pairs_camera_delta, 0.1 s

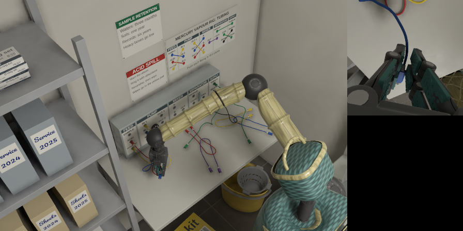R -61 265 1732, 7 72 69, 99 5 -16, 13. Base. Camera 1539, -7 -70 -71

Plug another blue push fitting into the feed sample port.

position x=-5 y=-14 z=+3 rotation rx=+0.7 ry=+6.7 rz=+6.7 grip=-13 | base forward=+0 left=+0 turn_left=+0.0
